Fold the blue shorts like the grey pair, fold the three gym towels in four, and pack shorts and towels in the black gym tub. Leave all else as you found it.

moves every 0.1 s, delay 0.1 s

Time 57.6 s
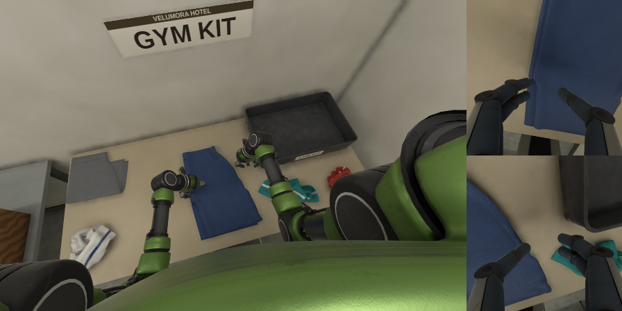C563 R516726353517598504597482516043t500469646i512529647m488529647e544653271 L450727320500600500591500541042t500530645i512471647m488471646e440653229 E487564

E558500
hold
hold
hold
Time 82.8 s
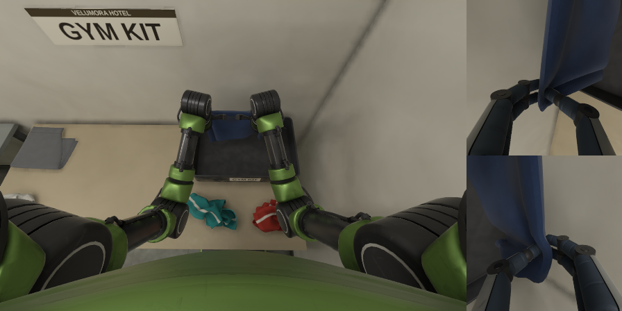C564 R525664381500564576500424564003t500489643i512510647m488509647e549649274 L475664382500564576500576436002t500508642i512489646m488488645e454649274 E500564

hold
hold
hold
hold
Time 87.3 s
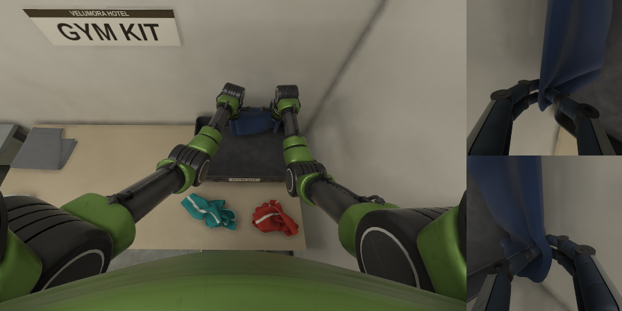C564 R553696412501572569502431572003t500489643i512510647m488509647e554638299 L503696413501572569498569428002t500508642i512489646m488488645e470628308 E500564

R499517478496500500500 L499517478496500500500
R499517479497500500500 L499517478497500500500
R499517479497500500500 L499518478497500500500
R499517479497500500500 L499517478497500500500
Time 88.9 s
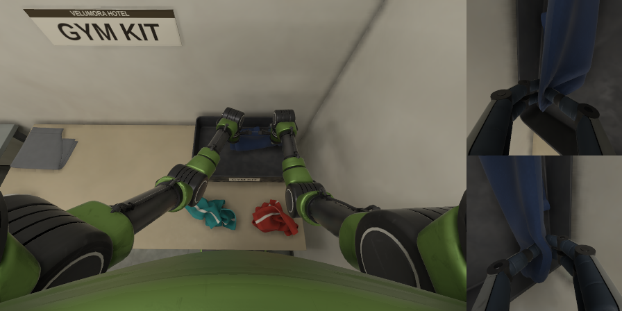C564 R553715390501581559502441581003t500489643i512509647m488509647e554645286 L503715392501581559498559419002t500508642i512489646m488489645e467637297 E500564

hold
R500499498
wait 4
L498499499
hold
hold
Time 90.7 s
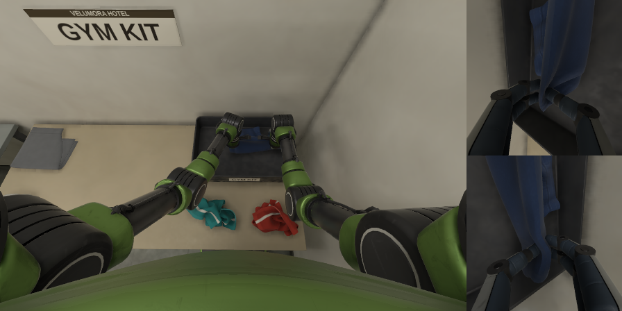C564 R552721385501583556502444583003t500489643i512509647m488509647e554646284 L502720386501583556498556417002t500508642i512489646m488489645e466639294 E500564

R500515480496500499500 L499516480496500500500
R500515480496500499500 L499515480495500500500
R500515480496500500500 L499515480495500500500
R499515480495500500500 L499515480495500500500
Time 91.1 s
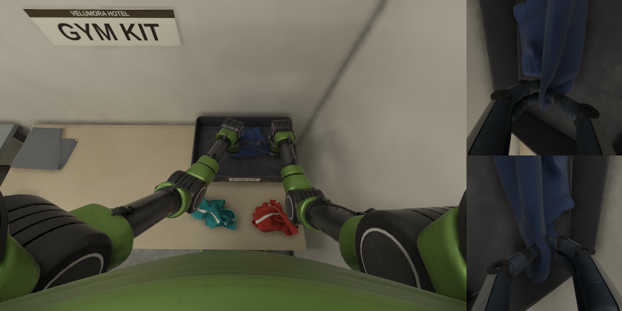C564 R552726379502586551502449586003t500489643i512509647m488509647e554647281 L502726380501586552498552414002t500508642i512489646m488489645e466640292 E500564

R499515480495500500500 L499515480496500500500
R499514480495500500500 L498515480496500500500
R500514479495500500500 L498514480495500500500
R500513479495500500500 L498513479495500500500
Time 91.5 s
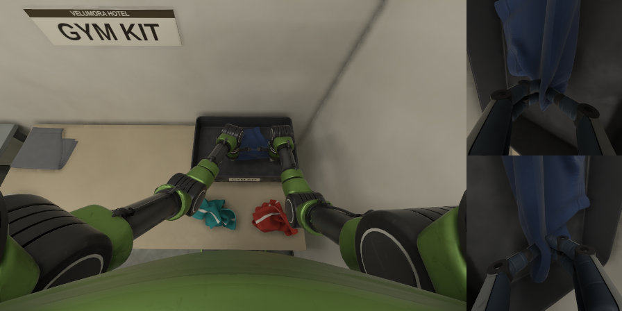C564 R552732372502589546502454589003t500489643i512509647m488509647e554648279 L501732373501588547498547412002t500508643i512489646m488489645e465641291 E500564

R500513478495500500500 L499513479495500500500
R500513479495500500500 L499513478495500500500
R500511480496500500500 L499511480496500500500
R500509483497500500500 L499509482496500500500
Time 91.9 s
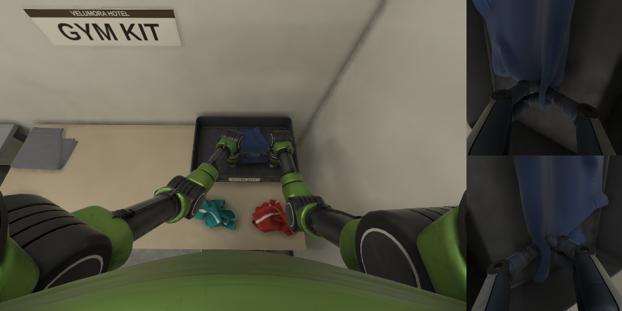C564 R552737365501591541502459591003t500489643i512509646m488509647e554648277 L501737366501591542498542409002t500508643i512489646m488489645e465642289 E500564

R499507486497500500500 L499507486497500500500
R499505489 L499505489
hold
L499501497499500500500
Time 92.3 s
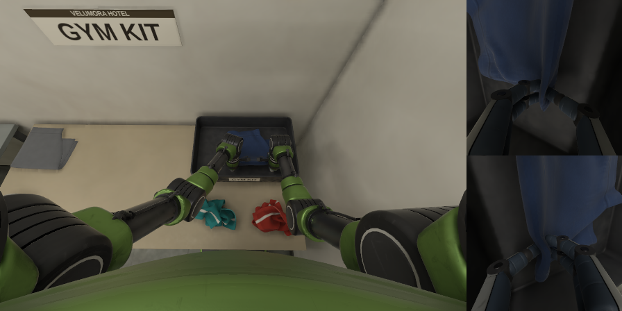C564 R551740360501593538502462593003t500489643i512509646m488509647e554649275 L501740361500592538498538408002t500508643i512489646m488489645e465643288 E500564

R500499499
L499499499
hold
hold
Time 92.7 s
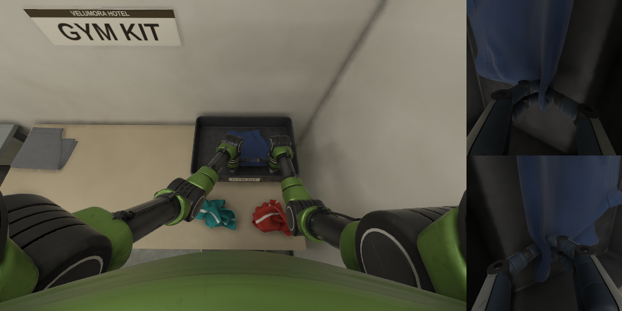C564 R551740359501593538502462593003t500489643i512509646m488509647e554649274 L501740361500593538498538407002t500508643i512489646m488489645e465643288 E500564

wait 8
R500502497499500500500 L499502497499500500500
R500505496498500500500 L499505496498500500500
R500507495497500500500 L499507495497500499500
R500507496497500500500 L499507495497500499500
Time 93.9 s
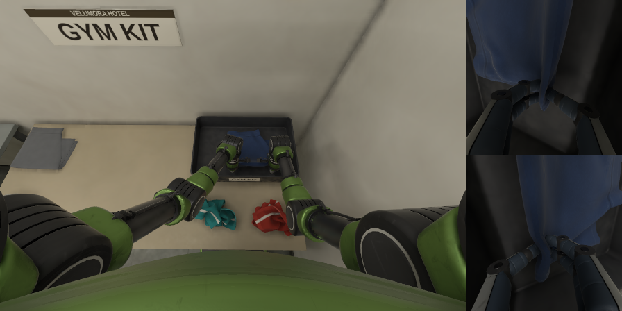C564 R551741359501593537502463593003t500489643i512509646m488509647e554649275 L501741360500593537498537407002t500508643i512489646m488489645e465642288 E500564

R500505496
R500502498 L499502497
hold
hold
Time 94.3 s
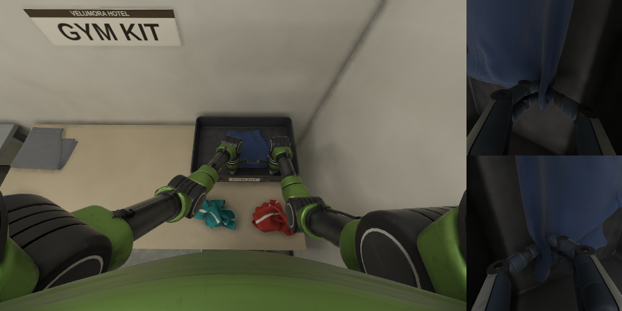C564 R551743358501594534502466594003t500489643i512509646m488509647e554649276 L501743359501594534498534406002t500508643i512489646m488489645e466641289 E500564

hold
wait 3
Rt500522488i500481490m500480489 Lt500481489i500517492m500516493
Rt500504497i500498497m500498496 Lt500498498i500502498m500501498
Rt500487502i500515500m500515500 Lt500516502i500487500m500487501
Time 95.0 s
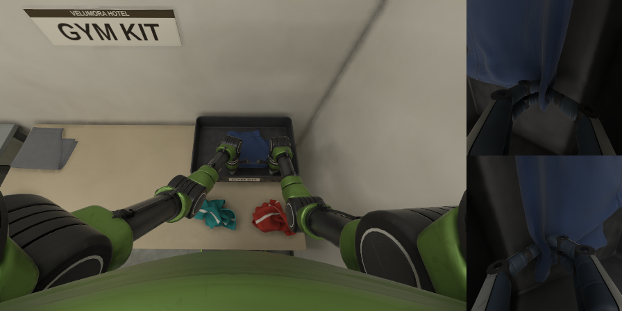C564 R551743358501594534502466594003t500488643i512509646m488509647e554648277 L501743359501594534498534406002t500508643i512489646m488489645e466642290 E500564

Rt500483502i500518500m500519500 Lt500521503i500483501m500483502
Rt500481503i500519501m500519501 Lt500522503i500481501m500483502
Rt500490501i500510500m500510500 L500499500t500511501i500490501m500491501
Rt500497500i500503500m500503500 Lt500503500i500497500m500497500
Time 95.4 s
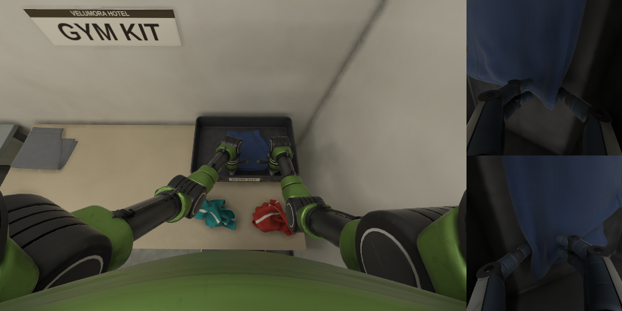C564 R552743358501594534502466594039t500471646i512527646m488527647e554648277 L501743359501594534498534406039t500529646i512473646m488473647e466642290 E500564

Rt500501500 Lt500499500
Lt500498500i500501500m500501500
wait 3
R499496498498500500500 L499496498498501500500
R499492496496500500500 L499491496496501500500
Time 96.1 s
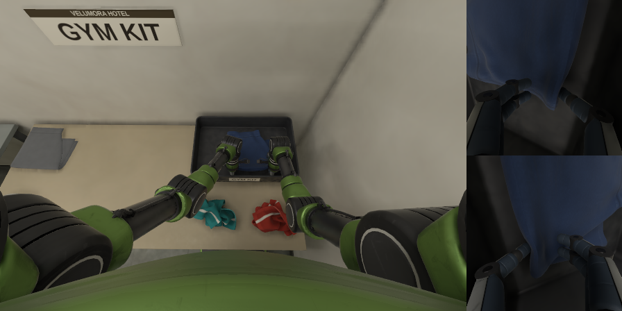C564 R552743358501594534502466594040t500471646i512528646m488528646e554648277 L501743359501594534498534406040t500529646i512472646m488472647e466641290 E500564

R499484495494500500500 L499484496495500501500
R500478494494500500500 L498478495494500501500
R502472495495500500500 L497472495495500500500
R503469496 L496468496
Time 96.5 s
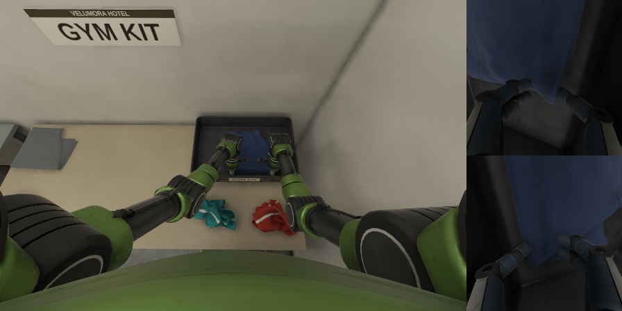C564 R551739357501596529502471596040t500471646i512528646m488528646e554648277 L501739358500596529497529404040t500529646i512472646m488472647e465642289 E500564

R505467496 L494468496499500500500
R505468496502500500500 L493468496502500500500
R506469495504500500500 L491469495504500501500
R507470495506500500500 L490469495506500500500
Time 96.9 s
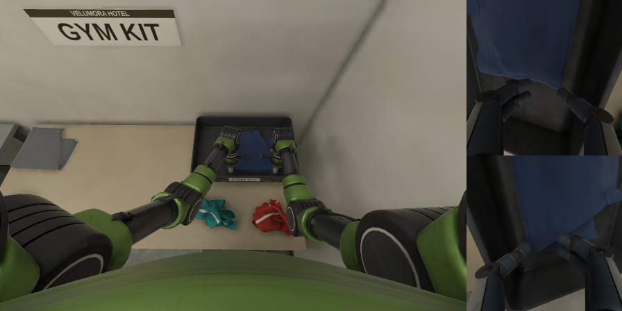C564 R553728355501596527502473596040t500471646i512528646m488528646e555649273 L499728357501596527497527404040t500529646i512472646m488472647e462645284 E500564

R508470495506500500500 L488470495507500500500
R508471495506500500500 L487471495506500500500
R507476496506500500500 L488476495505500500500
R505482496 L491482496504500500500
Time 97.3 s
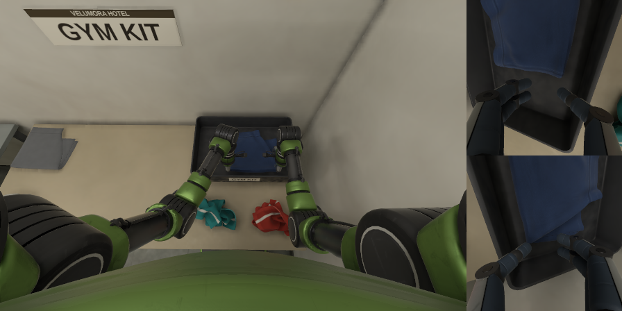C564 R555718355500594534502466594040t500471646i512528646m488528646e555651266 L496718356501594534497534406040t500529646i512472646m488472647e458648276 E500564

R503490498 L495490498
R501495499501500499500
hold
hold
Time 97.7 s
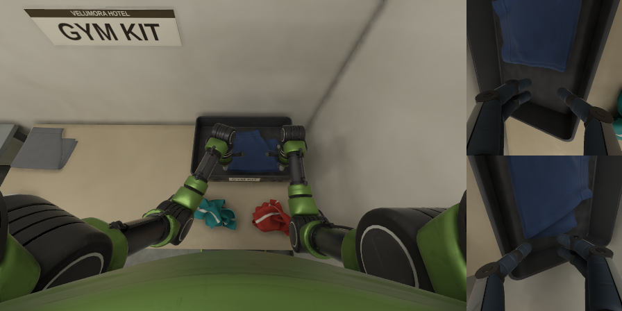C564 R556714353500593537501463593040t500471646i512528646m488528646e556652262 L492714353501593537498537407040t500529646i512472646m488472647e456650271 E500564

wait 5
R499500499
hold
hold
B496500500
